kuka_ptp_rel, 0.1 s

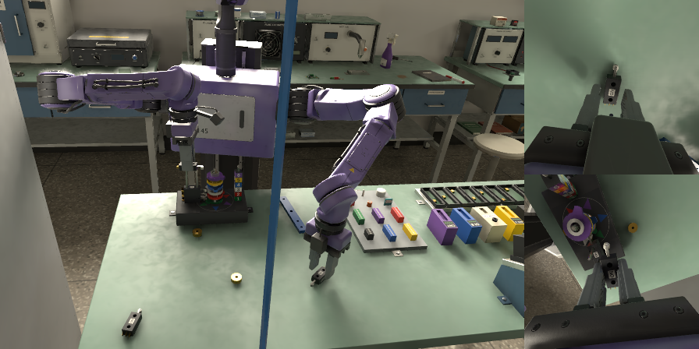R joints 109 37 97 123 71 114 -41, 357 -56 181, 6 6 -100, 100 2 6, 21. L joints 120 47 46 90 -45 -83 18, 551 300 33, 0 0 -100, -61 -79 0, 33. Torso joints 621. Base. Camera 1267 162 698, -86 -2 -51, -6 100 5

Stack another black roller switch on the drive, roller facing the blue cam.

R: PTP_REL {A1 -0.14, A2 0.16, A3 0.27, A4 0.79, A5 0.21, A6 -0.20, A7 0.39}
R: GRIP(0.4)
